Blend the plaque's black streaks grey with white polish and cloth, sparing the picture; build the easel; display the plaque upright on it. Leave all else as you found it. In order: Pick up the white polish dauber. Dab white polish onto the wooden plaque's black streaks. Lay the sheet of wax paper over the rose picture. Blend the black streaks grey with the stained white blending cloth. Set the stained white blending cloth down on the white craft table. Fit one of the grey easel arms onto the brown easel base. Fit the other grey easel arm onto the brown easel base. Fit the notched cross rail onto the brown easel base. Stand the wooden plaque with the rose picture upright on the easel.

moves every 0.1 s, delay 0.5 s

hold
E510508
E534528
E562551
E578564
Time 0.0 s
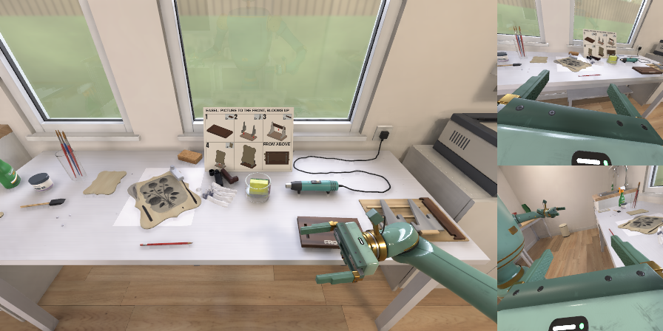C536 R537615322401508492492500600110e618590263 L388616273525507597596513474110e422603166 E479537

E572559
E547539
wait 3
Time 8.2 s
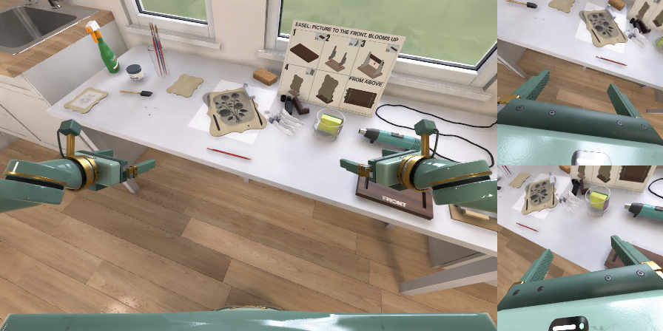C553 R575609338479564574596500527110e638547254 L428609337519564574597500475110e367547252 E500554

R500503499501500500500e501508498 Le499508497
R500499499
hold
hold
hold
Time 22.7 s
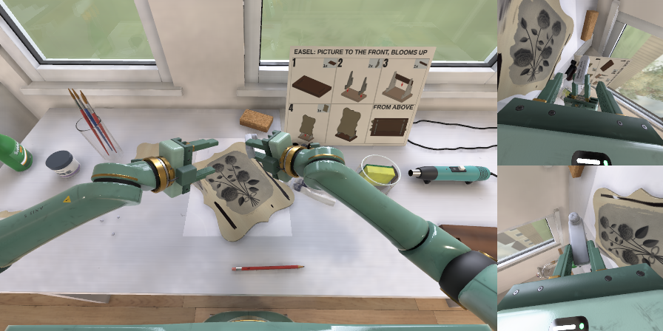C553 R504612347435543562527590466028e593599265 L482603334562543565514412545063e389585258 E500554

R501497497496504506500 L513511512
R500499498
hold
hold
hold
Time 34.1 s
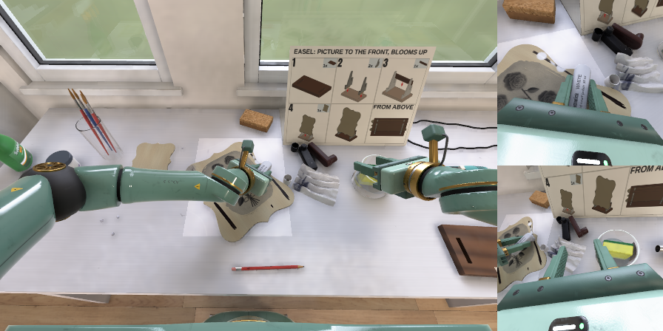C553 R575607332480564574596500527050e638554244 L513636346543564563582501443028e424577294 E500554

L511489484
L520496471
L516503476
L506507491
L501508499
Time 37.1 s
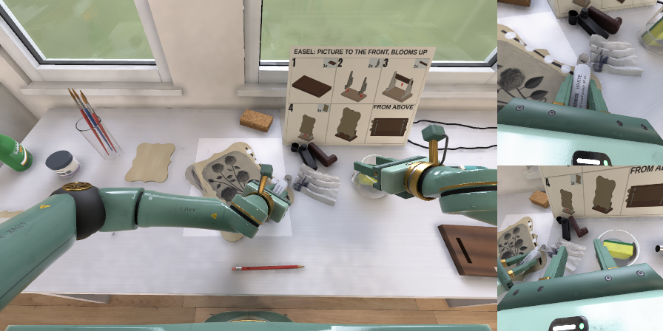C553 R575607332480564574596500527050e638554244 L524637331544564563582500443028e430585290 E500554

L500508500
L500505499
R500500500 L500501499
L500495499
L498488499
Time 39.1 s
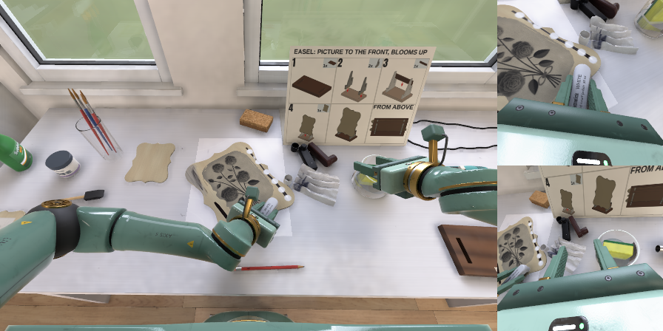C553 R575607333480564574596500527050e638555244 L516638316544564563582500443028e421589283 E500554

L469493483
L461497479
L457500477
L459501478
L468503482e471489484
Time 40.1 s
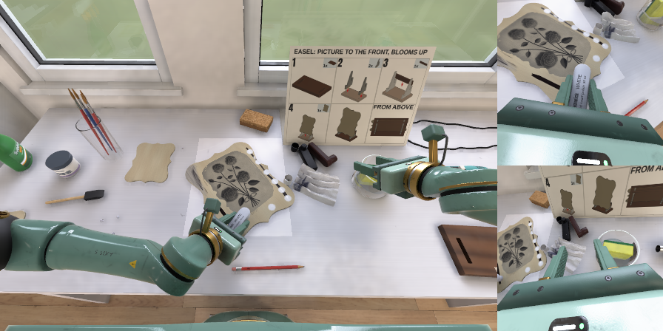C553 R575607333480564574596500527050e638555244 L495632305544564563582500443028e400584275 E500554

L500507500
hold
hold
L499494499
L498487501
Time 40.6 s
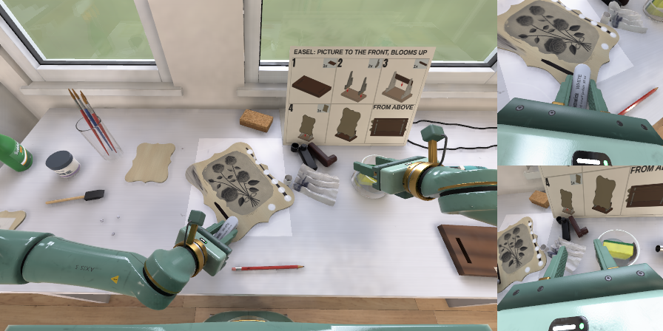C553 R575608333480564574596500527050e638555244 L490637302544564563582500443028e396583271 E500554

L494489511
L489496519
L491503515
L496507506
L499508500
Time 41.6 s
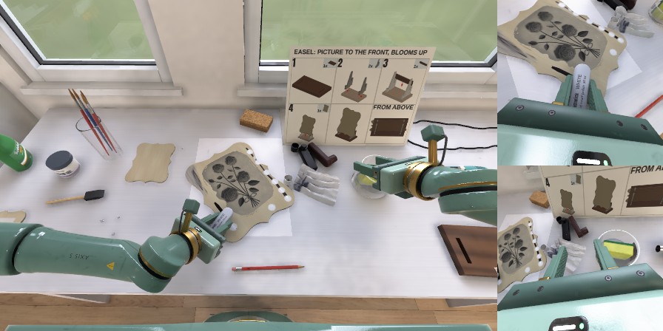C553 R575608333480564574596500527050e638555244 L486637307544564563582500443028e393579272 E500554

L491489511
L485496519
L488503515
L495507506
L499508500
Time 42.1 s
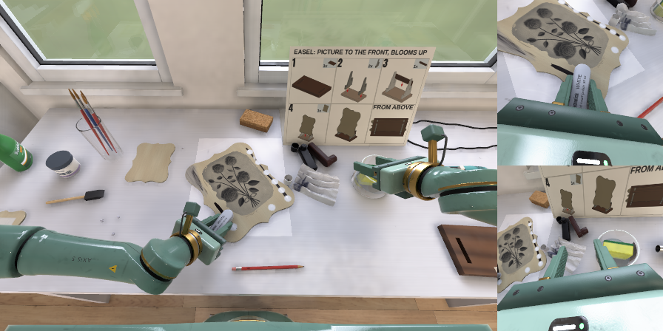C553 R575608333480564574596500527050e638555244 L486638307544564563582500443028e393580272 E500554

L500508499
hold
hold
L499494500
L498487501
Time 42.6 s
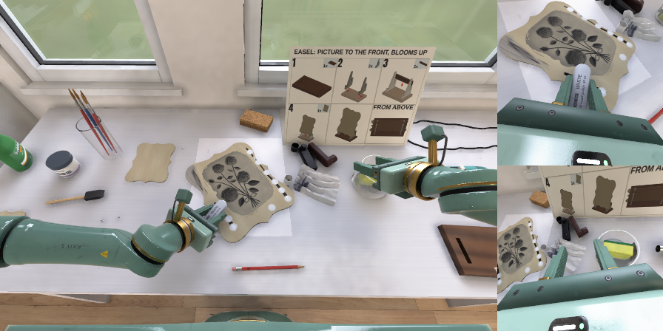C553 R575608333480564574596500527050e638555244 L482636313544564563582500443028e390575273 E500554

L491489510
L486496519
L488503515
L495507506
L500508500
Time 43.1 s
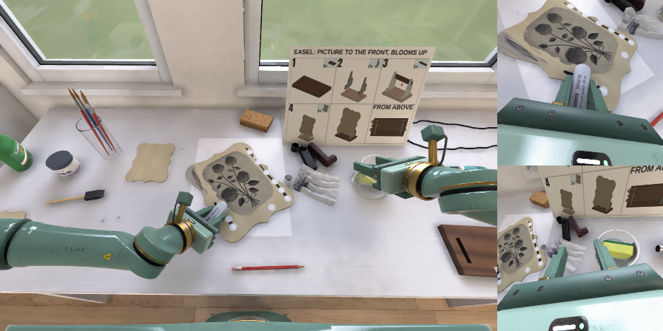C553 R575608333480564574596500527050e638555244 L482638313544564563582500443028e390576272 E500554

L500508499
L500505499
hold
hold
L500499500
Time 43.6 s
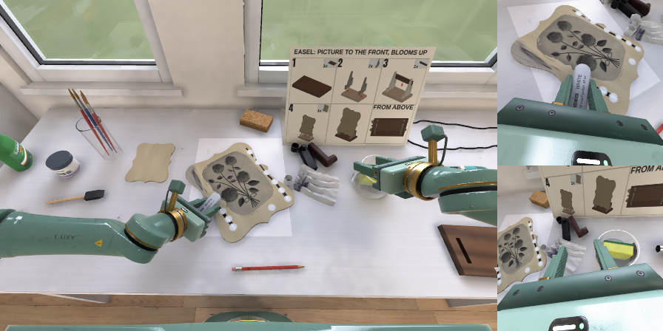C553 R575608333480564574596500527050e638555244 L477636318544564563582500443028e388572273 E500554

L500488500
L499475503
L496474513501500499500
L493481525e496482509
L490490539502500498500e499483511
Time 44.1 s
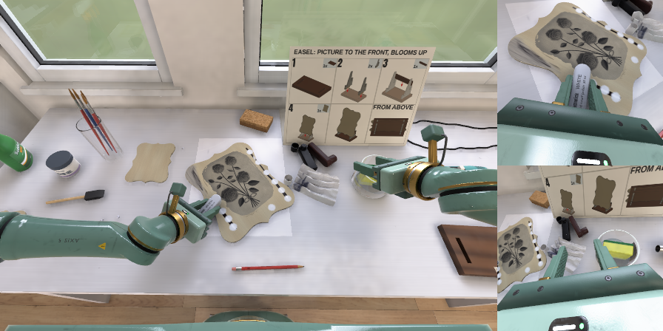C553 R575608333480564574596500527050e638555244 L477638319544564563582500443028e388573272 E500554

L488495549503500498500
L486498552504500498500
L486498552504500498500
L485498552504500497500
L485498553504500497500
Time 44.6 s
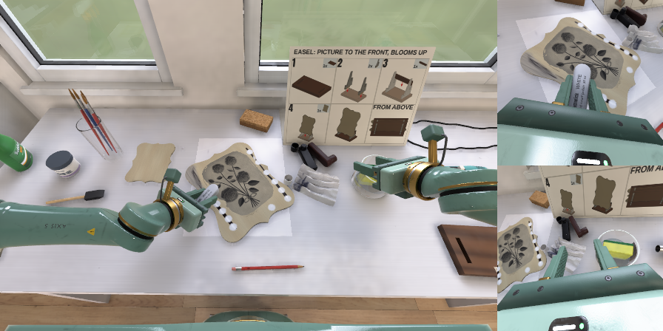C553 R575607333480564574596500527050e638555244 L476629324544563564582500443028e386567275 E500554

L486498552504500498500
L486498552503500498500
L487501547503500498500
L489506540503499498500
L492517525
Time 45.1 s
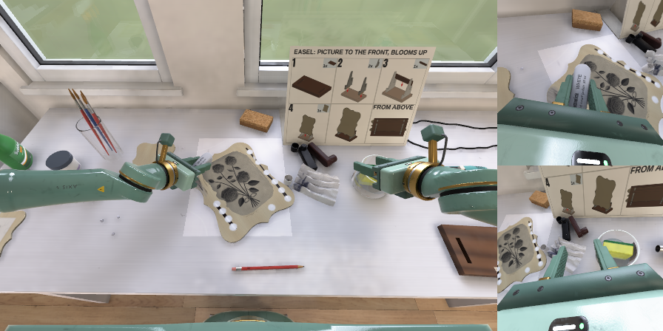C553 R575608333480564574596500527050e638555244 L469628350547557567582500443028e389562281 E500554

L496525511
L499524503
L500518500
L500510498
hold
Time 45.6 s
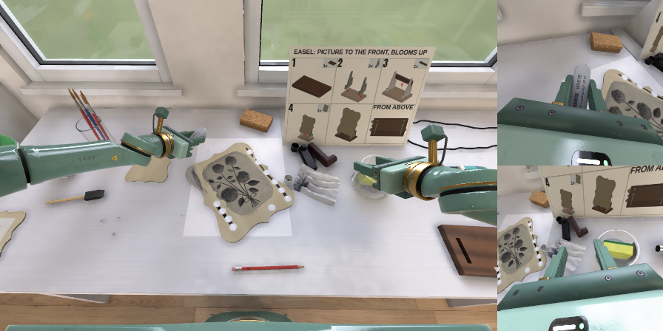C553 R575608333480564574596500527050e638555244 L462629376550551570582499442028e397563288 E500554

hold
hold
L500500500501500500525
hold
hold
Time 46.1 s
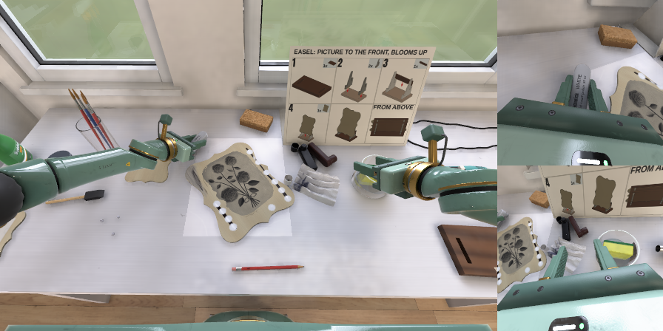C553 R575608333480564574596500527050e638555244 L461638379549551571582500443028e403572287 E500554

hold
R496501502498503501500
R488504507494508502500
R481506510491512503500 L498493498
R478506511490513503500 L496481494
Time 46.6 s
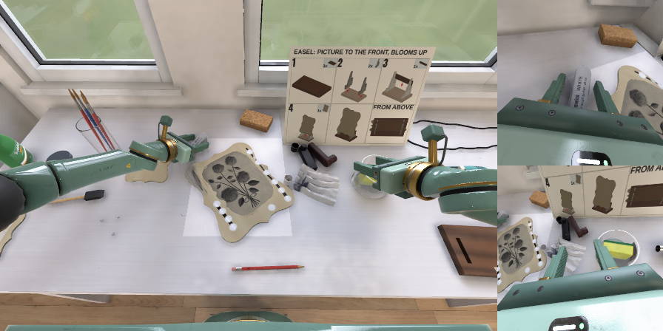C553 R575608333480564574596500527050e638555244 L461639379549550571582500443053e403573287 E500554

R479506510490513503500 L494472491
R479506510490513503500 L495471489499501501500
R479506510490513504503 L497476487497502503500
R479507510490513504500 L500483483494503505500
R479507510490513503500e468520527 L503490477492503507500
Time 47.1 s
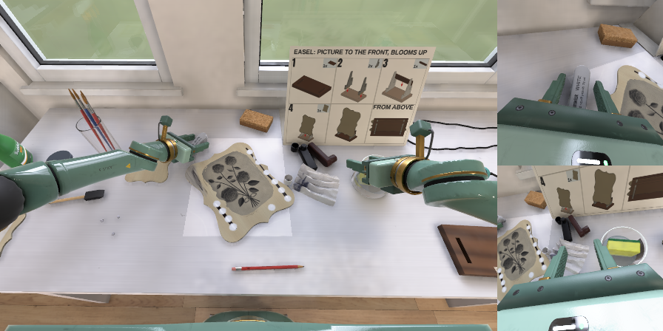C553 R571609335485569571598504517050e634563250 L461638379549550571582500443053e402572286 E500554

R478506510490513503500e466517527 L505495473490504510500
R478505510490513503500e467513526 L506499470488505511500
R479506509490513503500 L505501470488505512500
R479506509490513503500 L505501469488505512500
R478505509490512504500 L504500470488505513500e529454516
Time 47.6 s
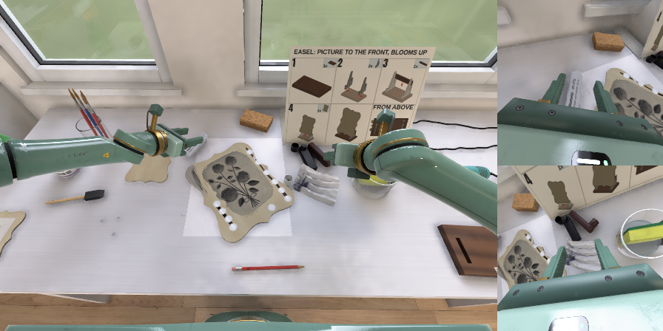C553 R560613341495581559599512492053e620577265 L459625372549555568581501441053e394556288 E500554

R478505509491512504500 L504499471488505513500e526464512
R478506509491513503500 L504499470487505513500e519474507
R478506510490513503503 L505500468487505512503e518481506
R477505510490513504500 L506500468487505512500e519483506
R478505509491513504500 L506499468488505512500e520485506
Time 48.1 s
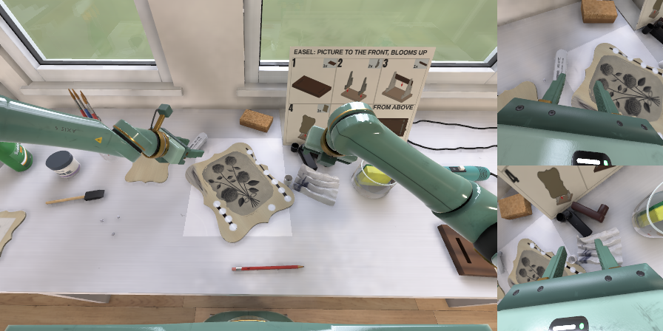C553 R548617346503590543593513466053e602584279 L462625357541575552576504435053e399533296 E500554

R478504509491513503500 L506499468488505512500e521486506
R476505509490513503500 L505499467487505513500e517491505
R474506510489514504500 L505499466486506514500e513499505
R475509510490513504500 L506502467487506512500e512508506
R479513508492511504500 L506507472489505510500e512513507
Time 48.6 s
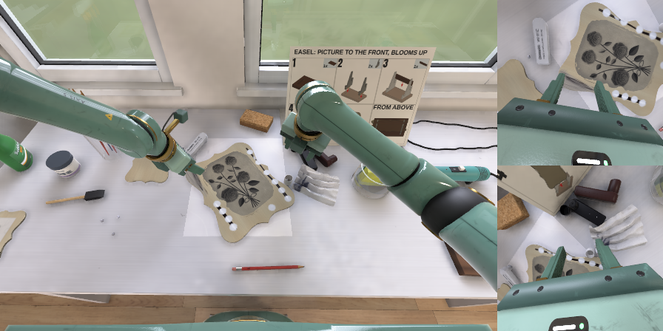C553 R536620351504597525582511443056e585583289 L464625342527591531569504428056e409520300 E500554

R485519505495508503500 L505515480492503508500e508523507
R491527502 L504525489495502505500e502535506
R496524501500501500500 L502525496e497532503
R500514500 Le498517501
L501502500
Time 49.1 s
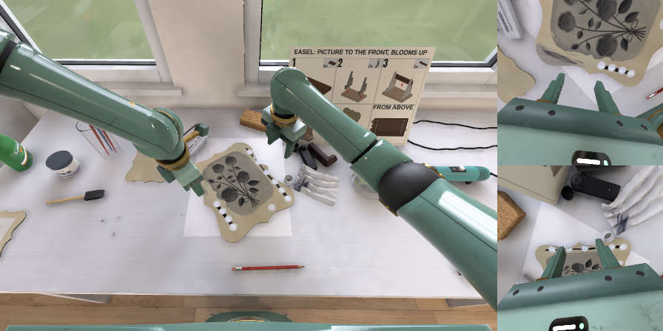C553 R524624356502600505565502424056e567577297 L467625325507599508561502421056e416518303 E500554

hold
hold
R499511498 L500512500e496514499
R499521496 L500522500e496527499
R500522496 L500523499e496527498
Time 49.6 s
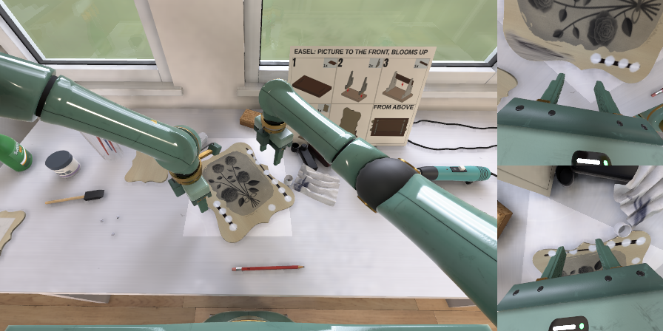C553 R519634357500600499559499419056e559577297 L468634320500600500559500419056e418530304 E500554

R500515498 L499517499e497520498
R500511499 L500512499e497515498
R501509499 L500509499e497513498
R501505500 L500508500
R500504500
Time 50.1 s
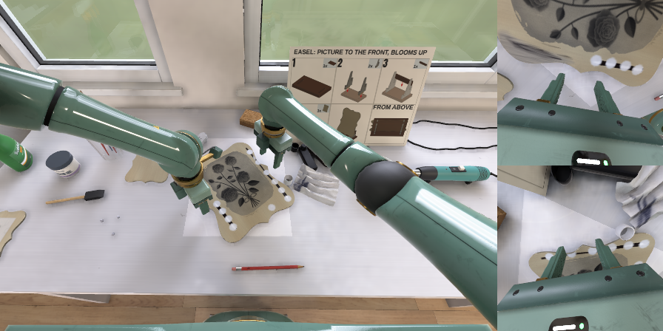C553 R519639356500600500559499419056e559578297 L468639320500600500559500419056e417536305 E500554

hold
hold
R500501500 L500505500
R500498500 L500503500e496507498
R498498498 L500500500e494508497
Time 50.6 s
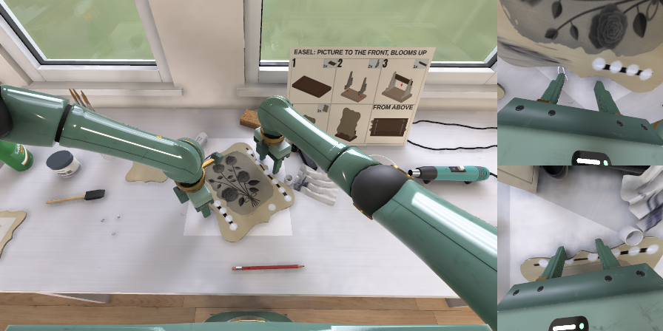C553 R519644356500600500559500419056e557579296 L468643321500600500559500419056e415542304 E500554

R496498497 L500498499e495505497
R495499496 L502498501
R496499497 L504498502
R498501498 L505499503
R498501499 L504500503
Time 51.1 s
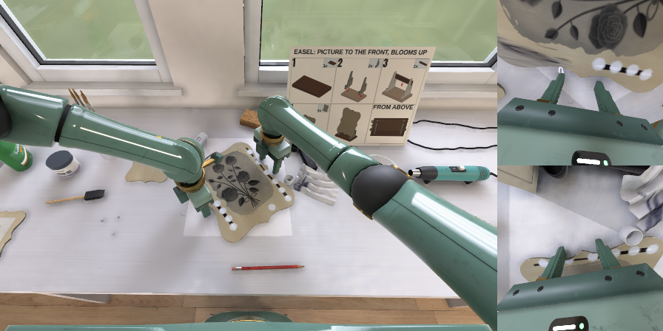C553 R519644356501600500559499419056e558579296 L468643320500600500559500419056e414543304 E500554

R498501498 L503501501
R497500497 L502501500
L502501502
L503500503
hold
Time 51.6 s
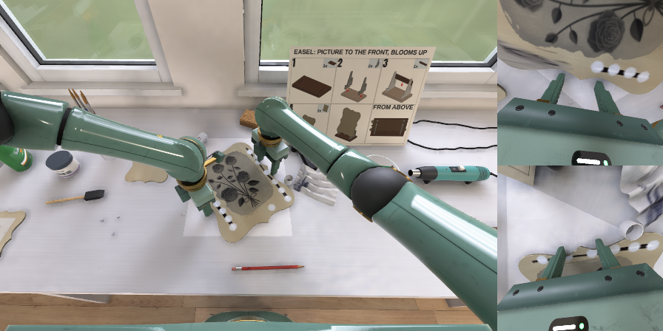C553 R517644354500600500559500419056e557580295 L470643321500600500559500419056e414545303 E500554

hold
hold
R496494498 L503494502
R496487498 L503487502
R496480498 L504480502
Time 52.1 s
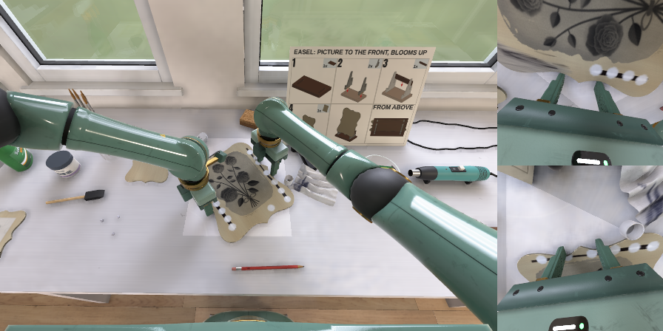C553 R517644354501600500559499419056e557580295 L470643321499600500558500419056e416545304 E500554

R496478497 L504477500501498499500
R493481497499498502500 L504480495501496499500
R490486496499494502500 L505485489501492498500
R484491493499488502500 L507490480501487498500
R480494491499484501500 L509493472500482499500
R479496490499482501500 L511495470500481499500
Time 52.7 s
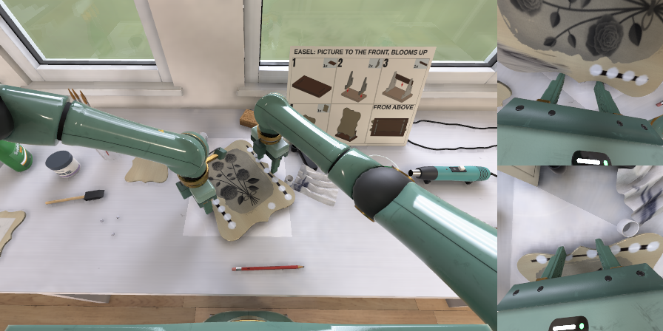C553 R517640354502600501559499420057e559580295 L470639321499600499558500419056e415542303 E500554

R479498490499483501500 L511497472501481499500
R478499489499483502500 L511498473501481499500
R478499488499483501500 L512498474501481499500
R478499487499483501500 L512498475501482499500
R477499486499483501500 L512499477501482500500
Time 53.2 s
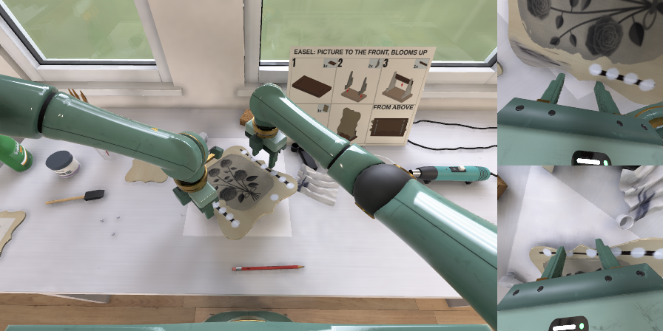C553 R513633353501600501572500430057e558579296 L472633313499600499571500429056e414537303 E500554

R478499485499484501500 L512499478501482500500
R478499484499484501500 L513499478501481499500
R477499482499483501500 L514498479501481499500
R478500483499484500500 L513498482501483500500
R486500487499490500500 L508499490501489500500
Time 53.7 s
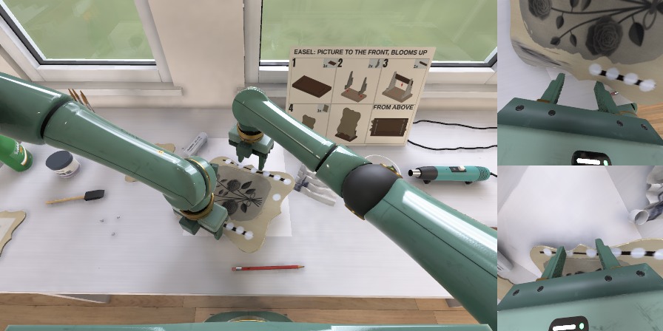C553 R503633348501600501590499457057e553578296 L477632298500600499589500455056e418537305 E500554

R494500493
L501499502
hold
hold
B497504500
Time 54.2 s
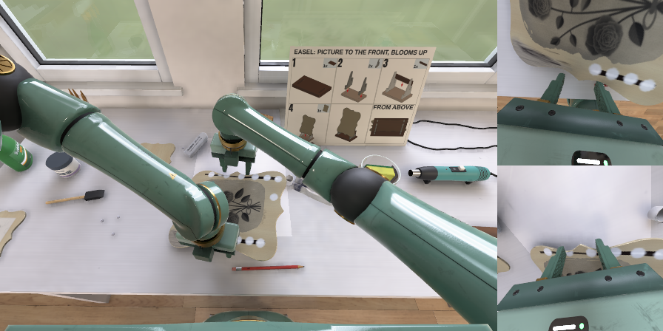C553 R493633342501600501599500486056e548579294 L484632286500600499599500484056e426539307 E500554

B491510500
B485516499
B480523499
B475528499
B470532499
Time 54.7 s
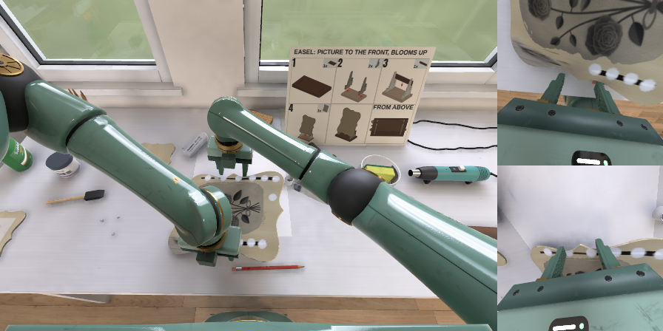C553 R491633340501600501599500489056e547579294 L484632284500600499599500488056e427540307 E500554

B468536499
B467537499
B467537499
B468536499
B470533498
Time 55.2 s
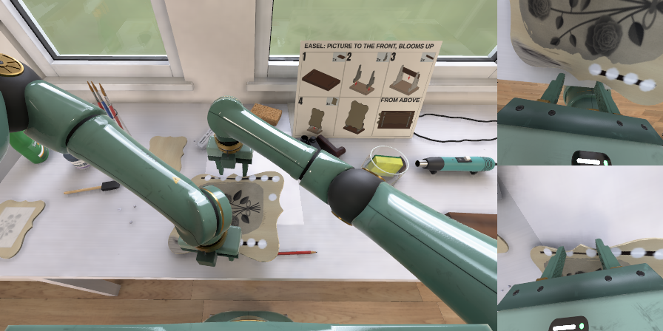C553 R491633340501600501599500489056e549579295 L484632284500600499599500488056e428540308 E500554

B474528499
B479523499
B485517499
B491509500
hold
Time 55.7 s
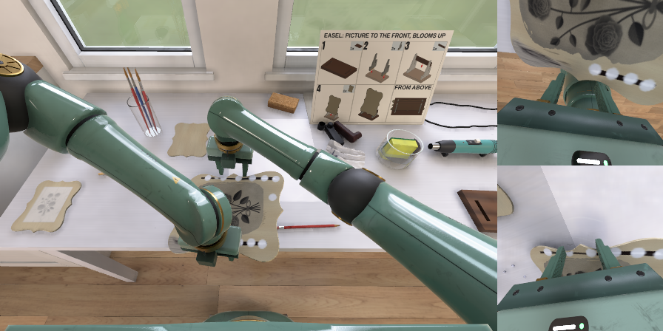C553 R492633341501600501599500489056e549579296 L484632284500600499599500488056e429540309 E500554

hold
hold
hold
hold
hold
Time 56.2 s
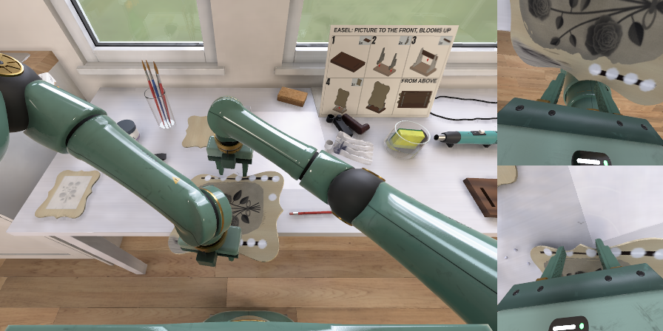C553 R492633341501600501599499489056e548579294 L485632284500600499599500488056e427540308 E500554

R499508497 L500508502
R498517496 L499516502
R498521496 L499520501
R498518496 L499518502
R498514496 L499514502
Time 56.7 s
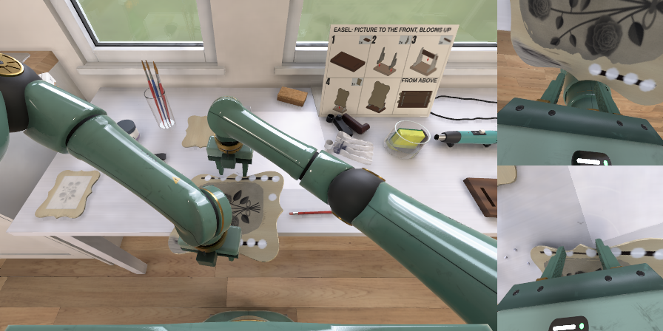C553 R491633340501600501599500489056e547579294 L484632284500600499599500488056e427540307 E500554

R499511497 L500510502
R499509497 L500508502
R500507497 L500507503
R500504499
hold
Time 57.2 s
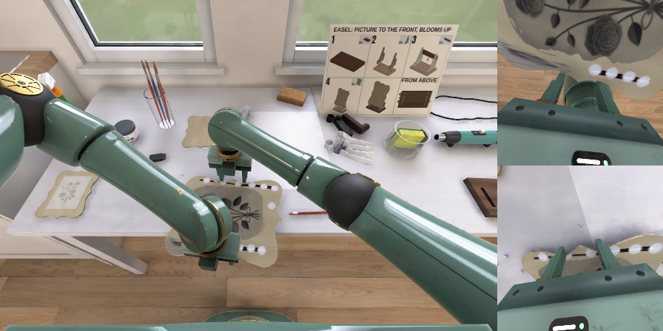C553 R491641340501600501599499489056e546581292 L484640284500600499599500488056e427546307 E500554

L500503500
hold
hold
R500501499
hold
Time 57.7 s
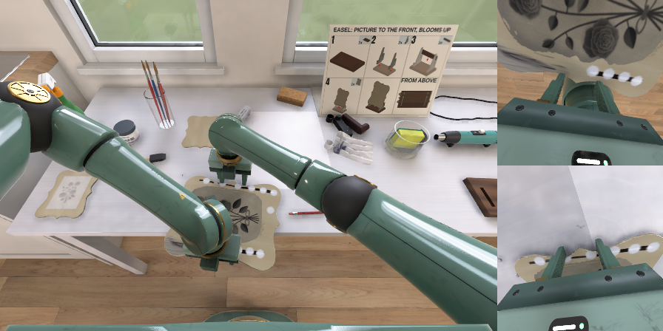C553 R491644340501600501599500489057e544581292 L484643285500600500599500488056e427549306 E500554

hold
R500500500 L500499499
R500499500 L500498500
R500497502 L500497500
R500497503 L500496500
R501496504 L500496499
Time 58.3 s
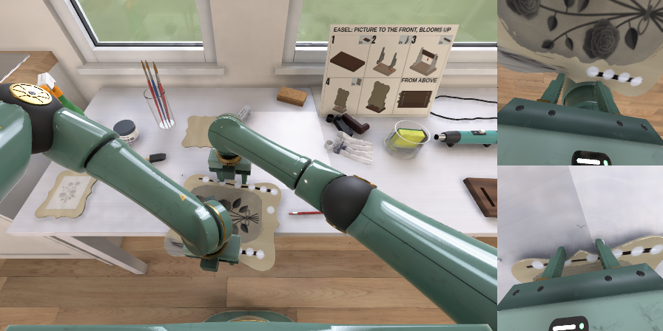C553 R491644339501600500599499489057e544581292 L484643284500600500599500489056e428549306 E500554

R501496504 L500496499
R501494505 L500494498
R500491505 L500490496
R501485505 L499484494
R501478505 L499478492
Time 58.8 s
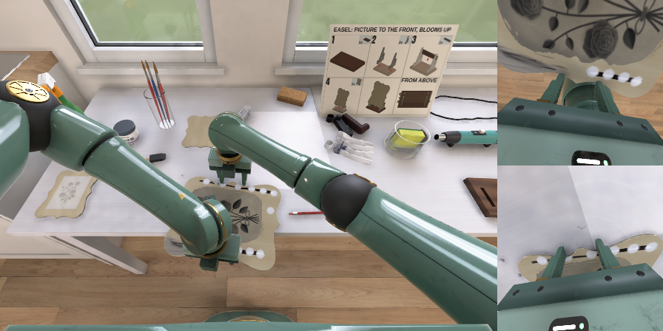C553 R491643340500600500599500489056e544581292 L484642284500600500599500489056e427548306 E500554

R501473505 L499474490
R500473505 L499475490
R500482503 L499485493
L500495497
L500499499
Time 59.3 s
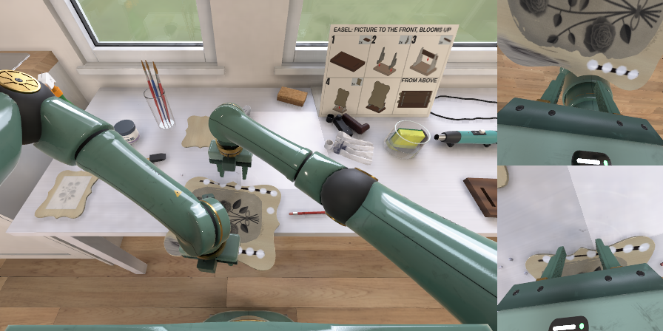C553 R491638343500600500599500489056e544579293 L484637283500600500599500488056e427545307 E500554

hold
hold
hold
R500499499
hold
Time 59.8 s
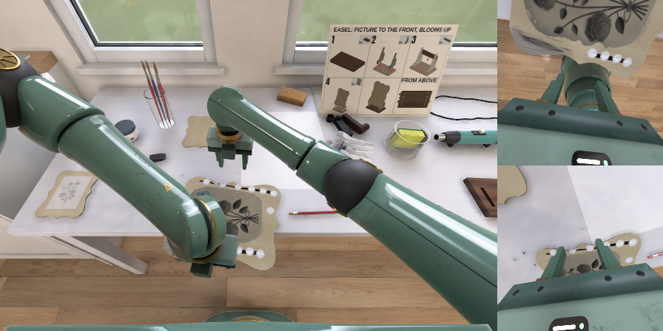C553 R491629345500600500599500488056e545575296 L483629279500600500599500489056e427538307 E500554

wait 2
R516497501507498501500 L494498507505505497505
R532494503515496501500 L488496516509511494510
R541493503518495500500 L485495519511514492500
R541493503518495500500 L484496519512514492505
R540493503518495500500 L484496519512514492500e452512479
R540493504518495500500 L485496519511513492504e446521470
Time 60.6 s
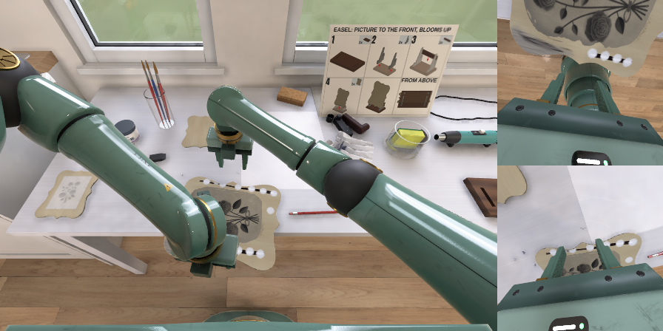C553 R491629345500600500599500489056e545575296 L483628279500600500599500489056e427538307 E500554

R540492504518495500500 L485496519512513492500e445521464
R540492503518494501500 L484495518512513492505e452512463
R540492503518494501500 L484495518512514492500e459504463
R540491504518495500500 L485495519512514492505e462504460
R541490504518495500500 L485495518512513492500e467502461
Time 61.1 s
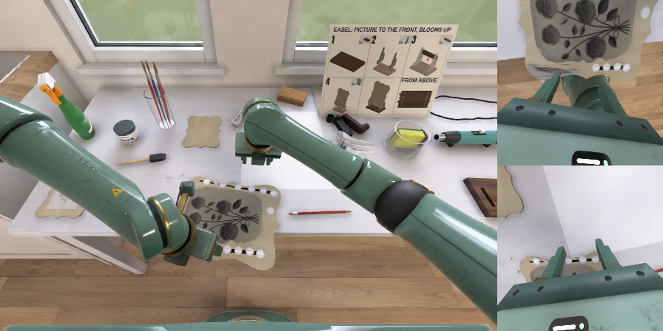C553 R510626347498595530600503497056e571585291 L476626289515597517593492465071e408539301 E500554

R542491503518494501500 L484495517511513492505e472499463
R543492504516492501500 L485494518511514492500e478496467
R542493506513491501500 L485494518512514492505e481496469
R541494507510489500500 L485494517512513492500
R541496507507488500500 L485495517511513492504
